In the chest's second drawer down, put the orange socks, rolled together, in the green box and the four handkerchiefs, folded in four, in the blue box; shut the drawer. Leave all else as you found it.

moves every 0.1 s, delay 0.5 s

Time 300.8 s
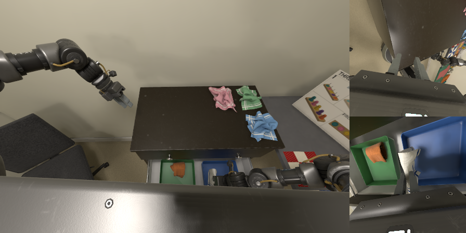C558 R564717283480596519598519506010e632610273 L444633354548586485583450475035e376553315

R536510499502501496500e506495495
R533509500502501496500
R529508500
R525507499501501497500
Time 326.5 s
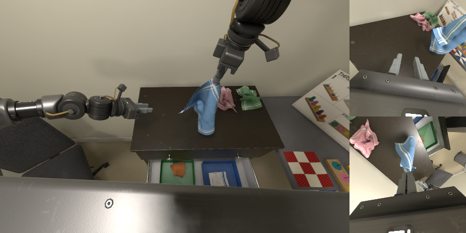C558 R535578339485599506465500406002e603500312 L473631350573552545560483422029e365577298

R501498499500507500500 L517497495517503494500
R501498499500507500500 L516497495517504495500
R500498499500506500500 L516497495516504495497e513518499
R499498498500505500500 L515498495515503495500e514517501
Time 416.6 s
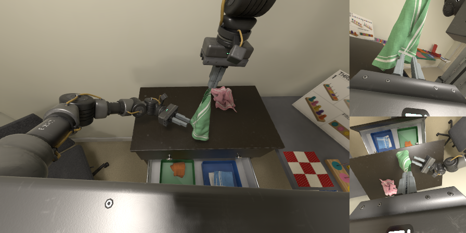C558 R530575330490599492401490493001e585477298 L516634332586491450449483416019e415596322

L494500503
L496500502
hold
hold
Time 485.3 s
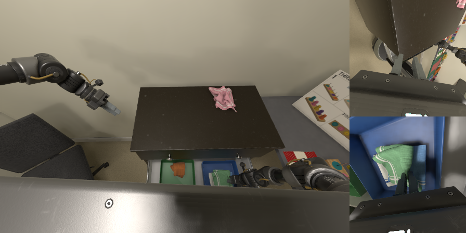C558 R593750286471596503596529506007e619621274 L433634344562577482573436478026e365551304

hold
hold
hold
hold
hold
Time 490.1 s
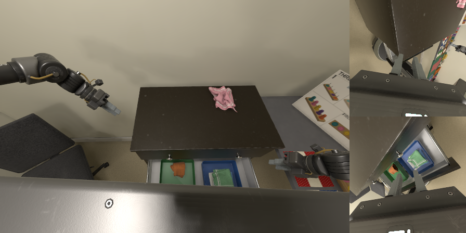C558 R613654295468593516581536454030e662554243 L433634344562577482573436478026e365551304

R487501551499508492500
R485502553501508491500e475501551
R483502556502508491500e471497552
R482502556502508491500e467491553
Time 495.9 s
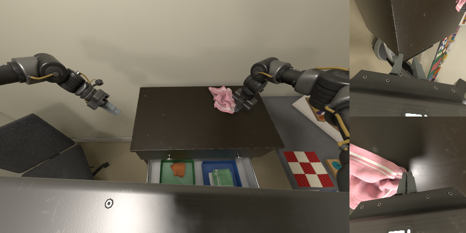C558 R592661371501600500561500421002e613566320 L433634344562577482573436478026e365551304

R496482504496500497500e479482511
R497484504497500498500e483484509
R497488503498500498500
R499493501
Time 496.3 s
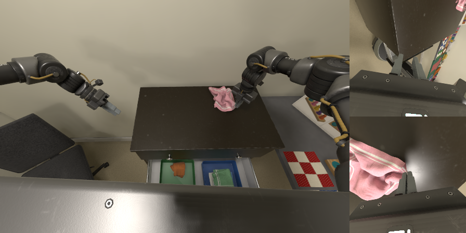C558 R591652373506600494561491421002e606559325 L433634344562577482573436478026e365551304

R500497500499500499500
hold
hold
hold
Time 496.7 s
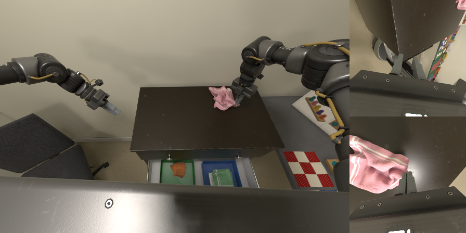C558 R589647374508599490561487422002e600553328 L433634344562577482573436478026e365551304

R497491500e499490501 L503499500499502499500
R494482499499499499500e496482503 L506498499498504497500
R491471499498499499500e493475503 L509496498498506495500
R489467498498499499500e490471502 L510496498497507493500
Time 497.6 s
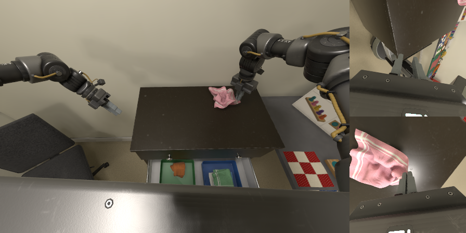C558 R587638374510599488562484423002e597544329 L435633343564573476569432475026e367552307

R490471498498499499500e485476498 L512498499503506492500
R491474497e488479497 L511499499508503493500
R490476497499499499500e488479496 L511500500512501493500
R491477496 L510500500515500493500
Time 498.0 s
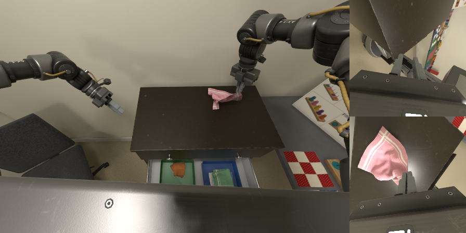C558 R582623374513598486563481425002e591531329 L441631343569563464557423471026e374553313

R492478496 L510500501517499492500
R493479495500499500500 L510499501518499492500
R494480494e495482495 L511500501519499491500
R493480494499499500500e493480493 L511499502519499491500
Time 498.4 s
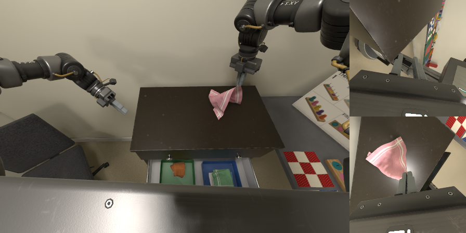C558 R577610373514598484564479426002e586522328 L446630342573558464545420461026e373555312

R493481493499499500500e492481494 L510500501519498491500
R492481493 L509499501519498491500
R492482493 L510499500519499491500
R492483493499499500500 L510498501518499491500
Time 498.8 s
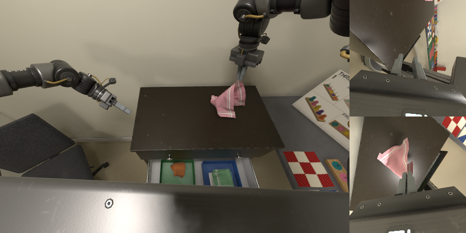C558 R574603371514598484564478427002e584515326 L450630343578558477538426445026e367558306

R493484492e493483492 L510499500518499492500
R493485492499499499500 L511499500517499492500
R492485491 L510499499516499492500
R491486490 L510499499515499493500
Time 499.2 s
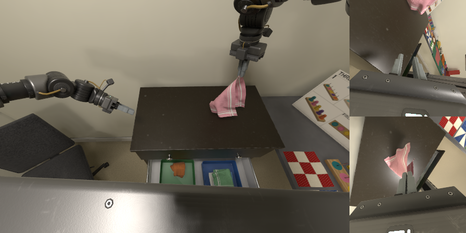C558 R571594369515598484565478427002e582508323 L454630344586551495530441425026e362563299

R490487490499499500500 L510499499514499493500
R490488490 L511499499513500494500
R489490491500499500500e495487493 L511499499511500494500
R487490489501499500500e496484490 L511499499510500495500
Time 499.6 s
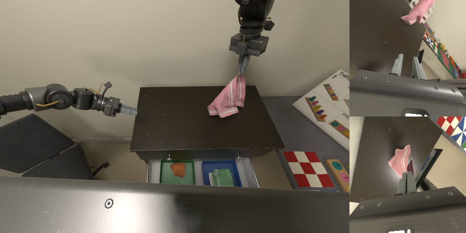C558 R568588365516597483566477428002e580503321 L458630344591541506525457413026e360567295

R484490487501499501500e498485490 L511500498509501495500
R481490484501499502500 L511499497509501495500
R480491482501499502500 L512499497508502495500
R478491481501499502500 L513499498507502496500
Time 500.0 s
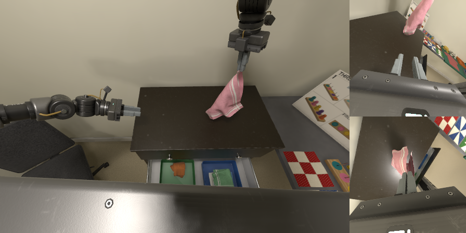C558 R564583361516597483566476429002e579498318 L462629343594531513523472407026e360572293

R477492480501498502500 L514500498507501496500
R476492480502498502500 L513500498507501496500
R475492479 L512500496507501496500
R476493479502499502500 L511499497507501496500
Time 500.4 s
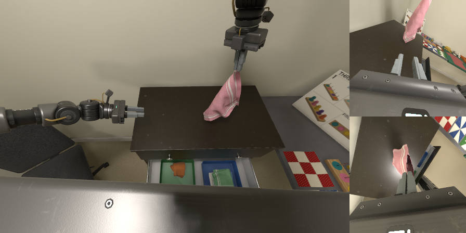C558 R558580357515598484568478430002e579493315 L466629343596524515520481404026e362576293

R477494480501499502500 L511500497506501496500
R480494482501499502500 L510500498505501497500
R482495484501499502500 L510500498504501497500
R484496487 L507500498504501498500e505502505
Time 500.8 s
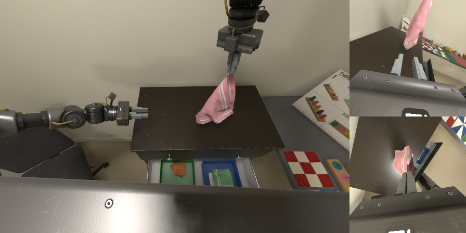C558 R547576348513598487570482430002e580490312 L472629342597517515517490402026e364580295

R487496489501499501500 L506500498503501498500
R492497493
hold
L500500500501500500500
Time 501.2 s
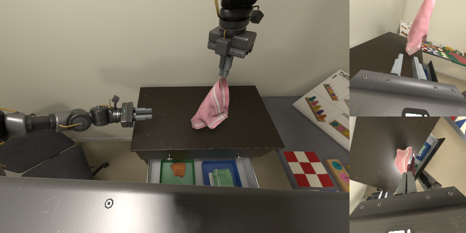C558 R540574341511599489571485431002e581488310 L476629341598512515516497401026e366583296

hold
hold
hold
hold
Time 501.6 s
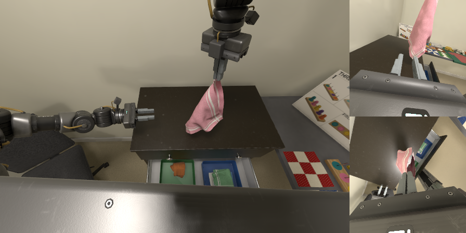C558 R535573337510599491572486432002e580487310 L478629341599509514515500401026e368584297

hold
hold
hold
hold
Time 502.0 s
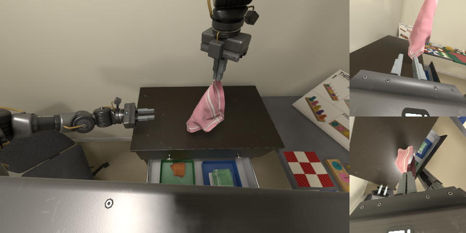C558 R535573337510599491572486432002e580487310 L478629341599509515515500401026e367584297

hold
hold
hold
hold
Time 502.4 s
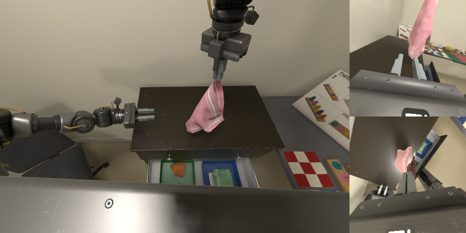C558 R535573337510599491572486432002e580487310 L478629341599509515515500401026e368584297

hold
hold
hold
hold
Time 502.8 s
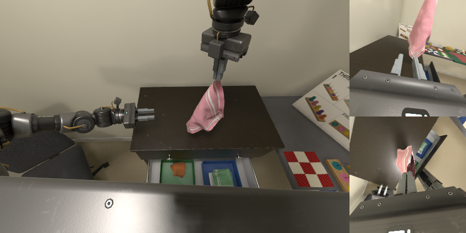C558 R535573337510599491572486432002e580487310 L478629341599509515515500401026e368584297

hold
hold
hold
hold
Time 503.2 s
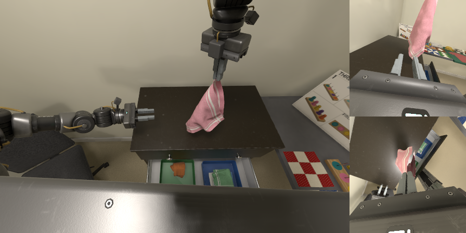C558 R535573337510599491572486432002e580487310 L478629341599509515515500401026e368584297

hold
hold
hold
hold
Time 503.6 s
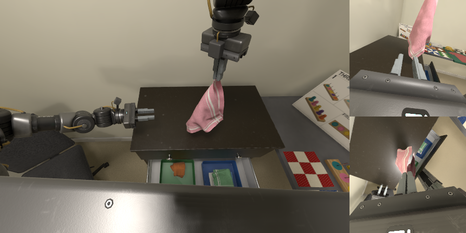C558 R535573337510599491572486432002e580487310 L478629341599509515515500401026e368584297

hold
hold
hold
hold
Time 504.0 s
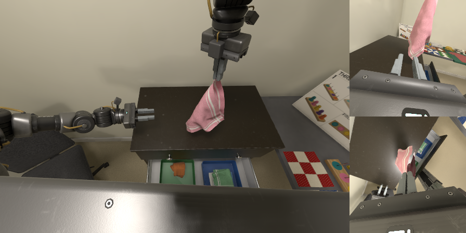C558 R535573337510599491572486432002e580487310 L478629341599509515515500401026e368584297

hold
hold
hold
hold
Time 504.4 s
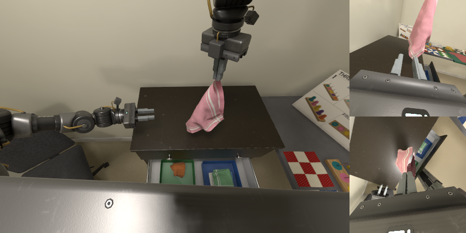C558 R535573337510599491572486432002e580487310 L478629341599509515515500401026e368584297

hold
hold
R500500500500499500500
R500500500500496501500 L501500500
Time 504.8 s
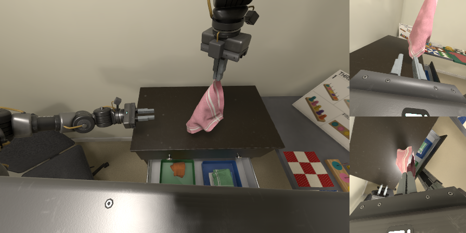C558 R535573337510599491572486432002e580487310 L478629341599509515515500401026e368584297

R500500500500493501500 L502500500
R501500500499490501500 L502500499499501500500
R501500500499488501500 L502500499
R500500500499487502500e499496496 L502500499499501499500
R500500500500486502500 L503500499500501499500
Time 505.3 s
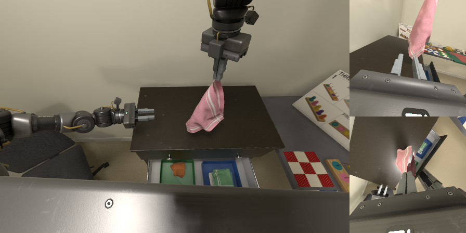C558 R535573337510599491573486433002e580487310 L478629341599509515515500401026e368584297

R500500499500484502500 L503500499
R500499499499482502500 L504499499499502500500
R500499500499481502500 L504500499
R500500500499481502500 L504500499499502499497
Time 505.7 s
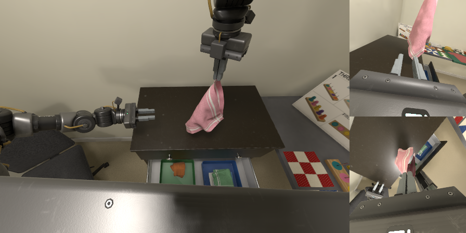C558 R535573337509599491582487445002e580486309 L478629340599509513513499401026e368584298

R500501500499480502500 L504500499
R500500500499480503500 L504500499500502499500
R500499500499480503500 L504500499
R500499500500479503500 L503500499499502500500
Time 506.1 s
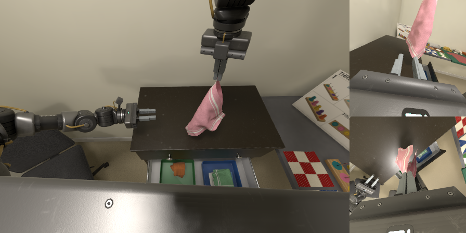C558 R535573337509599492593489466002e580485308 L480629340599508511511498401026e369584299

R500500499500479502500 L504500498499502499500
R500500499499479502500 L504500498499502499500
R500500500499480502500e501496496 L504500498499502499500
R500500500499480503500 L504500499
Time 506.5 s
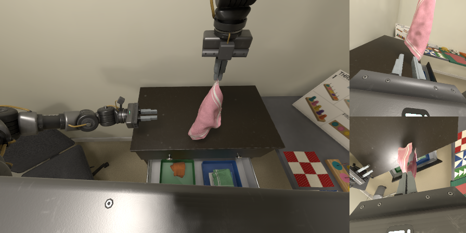C558 R535573337507600493599492493002e581485307 L481629340599507509509498400023e370585300

R501500500499480502500 L504500499499502500500
R501500499499480502500 L505500499499502499500
R500500500500481502500 L504500499499502499500
R500500500500481502500 L504500498499502499500
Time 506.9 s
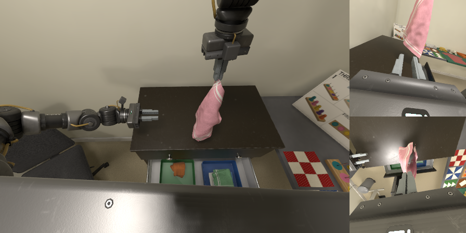C558 R535573337506600494597496525002e582484306 L483629339600506506506496400023e372586301

R500499500500481502500 L504500498
R500499500500480501500 L505500498499502499500
R500500500501480501500 L505500499499503499500
R500500500501480502500e500495495 L505500499
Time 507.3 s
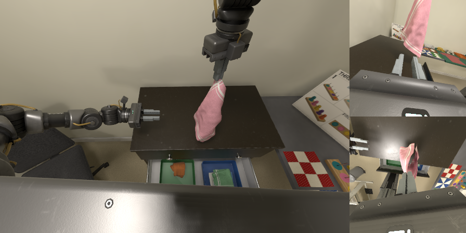C558 R535573337504600495588499547002e582483305 L484629339600505504504495400023e373586302

R500500500500480502500 L505500499500502499500
R501499500500480502500 L506500498499502499500
R500500499500479502500 L506500498499503499500
R500500500501479502500 L506500498499503499500
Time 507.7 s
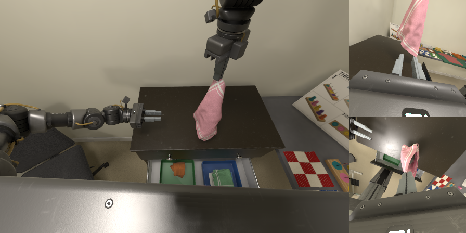C558 R535573337504600496570500572002e583482304 L486629338600504500500494400023e375587303

R500500500500479501500 L505500498499503499500
R500500500500480501500 L505500498499502499500
R500500499500480501500 L505500498499502499500
R500500499501480502500 L505500498499503499500
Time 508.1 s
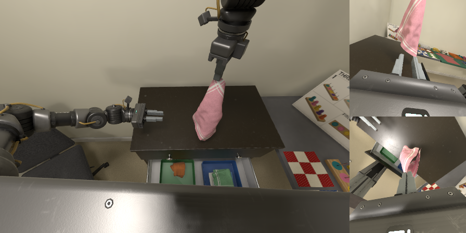C558 R535573337502600497547502588002e583480302 L489629337600502497497493400023e377588305

R500499500500481502500 L506500498499503499500
R500500500500481502500 L506500499499502500500
R501500500500481501500 L506500498499502499500
R500500500501480501500e499496495 L505500499499503499500
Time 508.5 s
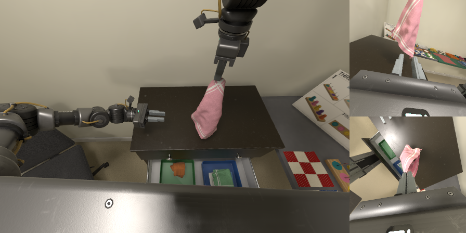C558 R535573337501600498524502597002e584480302 L490629337600501494494491401023e378589306

R500499500501480501500 L505500498499503499500
R500500499502480501500 L505500498499502499500
R500500499502480501500 L505500498499502499500
R500500500502480501500 L506500498499503499500
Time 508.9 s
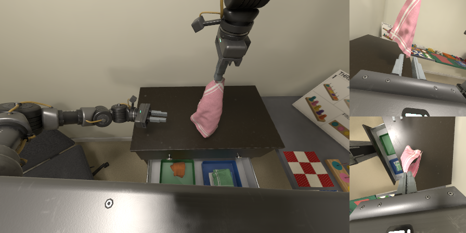C558 R535573337499600498497502600002e584480301 L493629336600500490490490401023e380590307

R500499501501479501500e504502503 L507500498499503499500
R500500500501479500500 L506500498499503499500
R500500500501479500500 L506500498498503499500
R500500500502480501500 L506500498498503499500
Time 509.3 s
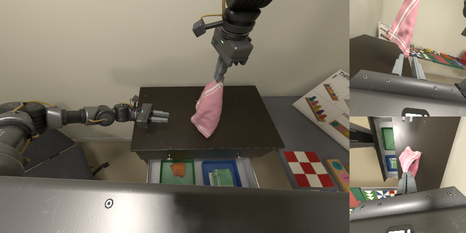C558 R535573337498600500466499594002e585478299 L495629336599498486486489402023e383591309

R500499500502480501500 L506500498499503499500
R501500499501480501500 L505500498499503499500
R501500499501481501500 L506500498
R500500500501482501500 L505500498499502499500
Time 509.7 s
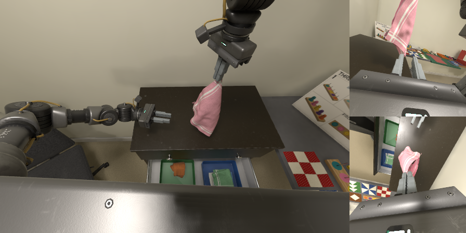C558 R535574337497600501441498580002e585479300 L497630335598496482482487403023e386592310

R500500500501483500500 L505500498499502499500
R500500500501485500500 L504500499499503499500
R500500499501486500500 L504500499
R500500500501487501500 L504500499499502499500
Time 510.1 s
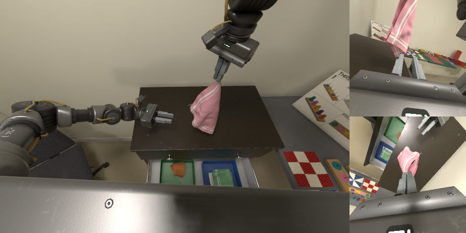C558 R535573337495600502423495564002e587478299 L499630334598495479478486403023e388593312

R500500500501489501500 L504500498
R500500500501491501500 L503500499
R500499500500494500500 L501500500500501500500
L500500500
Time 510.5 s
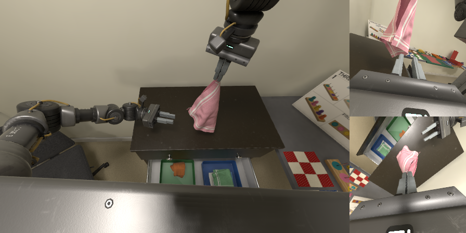C558 R536574337494600502410494544002e587478298 L501630334597493476475485404023e391594313

hold
hold
R500500499
hold
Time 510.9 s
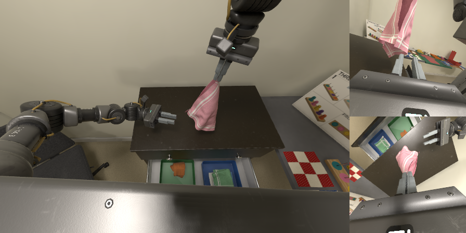C558 R535573337493600502406493533002e587478298 L502630334596493474473485405023e392595313

hold
hold
hold
hold
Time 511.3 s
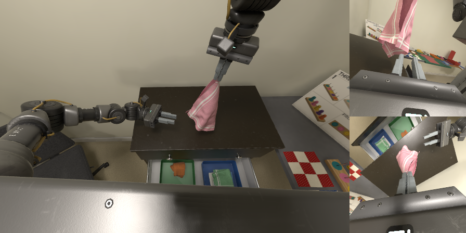C558 R535573337493600502406493533002e587478298 L502630333596492474473484405023e392594313

hold
hold
hold
hold
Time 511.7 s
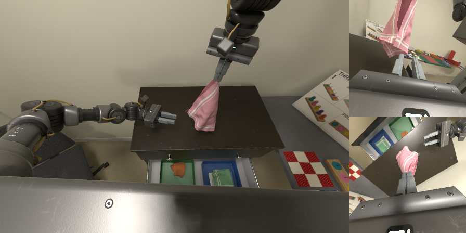C558 R535573337493600502406493534002e587478298 L502630334596492474473485405023e392594313

R500500500
hold
hold
hold
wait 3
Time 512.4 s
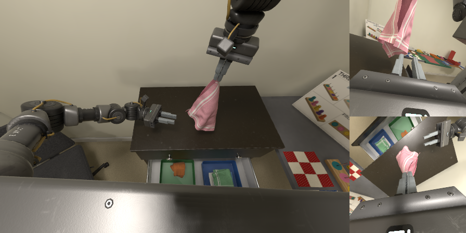C558 R535573337493600502406493534002e587478298 L502630334596492474473485405023e392594313

hold
hold
hold
hold
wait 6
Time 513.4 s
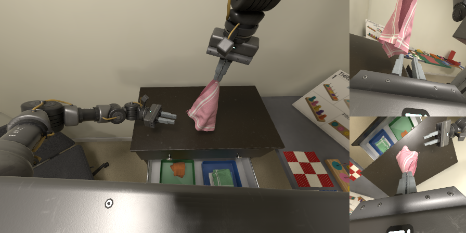C558 R535573337493600502406493534002e587478298 L502630334596492474473485405023e392594313

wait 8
R500500500501499501500
R500500499501499502500
R501500499501498503500
R501501498501498504500
R501501498502497505500
R501501498502497505500
R501500499502497505500
R501501499502496506500
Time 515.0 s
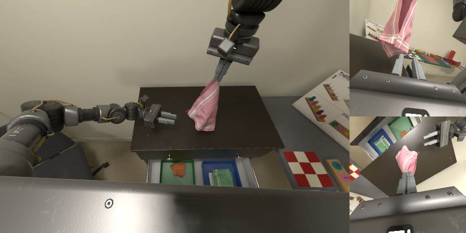C558 R535573337491600503406491532002e589478298 L502630334596492474473485405023e392594313

R500501498502496506500
R501501498502496506500
R501500498502496506500
R501500498503496507500
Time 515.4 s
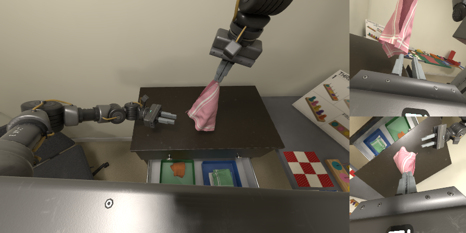C558 R536574337484599505405484528002e595480297 L502630334596493474473485405023e392594313

R501500498503496506500
R501501498502497506500
R500500499502497506500
R500501498502497505500
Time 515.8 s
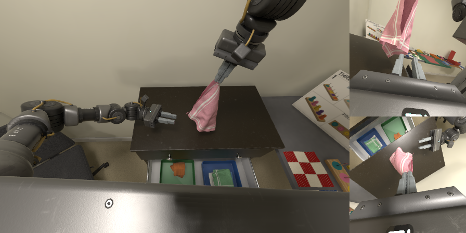C558 R536574336477597506406476523002e602482297 L502630333596493474473485405023e392594313

R501500498502497504500
R500500498501497504500
R500500499501497504500
R500501499501498503500
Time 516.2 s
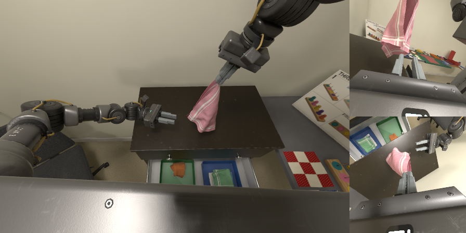C558 R536574335467594508407466517002e609485296 L502630334596493474473485405023e392594313

hold
hold
hold
hold
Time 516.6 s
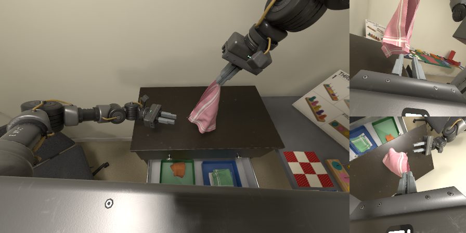C558 R536575335462592509409462513002e613488295 L502630334596493474473485405023e392594313

hold
hold
hold
hold
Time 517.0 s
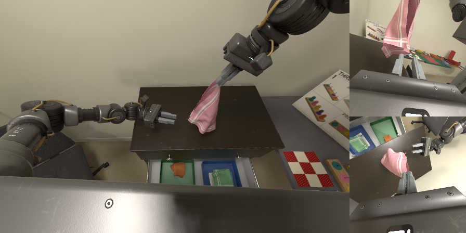C558 R536575335461591509409460512002e614488295 L502630333596493474473484405023e392594313

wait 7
L504500500
L509501501
L514502501
L516502501
L517502501
